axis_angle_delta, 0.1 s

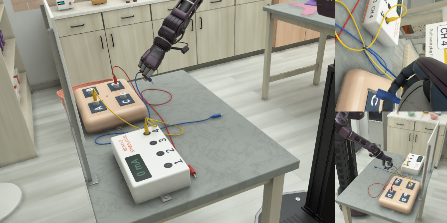R 505 -412 137, 39 -40 -83, 68 74 -3, 2, tips 15 28 90, 16 47 92, 6 38 53, -9 37 46, -18 36 42. Base. Camera 879 560 582, -36 -79 -49, -89 46 -9

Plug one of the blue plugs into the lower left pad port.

position: 1.6 -1.2 0.5; rotation: -0.50 -0.63 -0.60 6.7; gripper: 0.0; thumb: 0.1 1.0 -0.5; index: 0.1 -0.9 -0.5; middle: 0.0 0.0 0.0; ring: 0.0 0.0 0.0; little: 0.0 0.0 0.0
base: 0.0 0.0 0.0
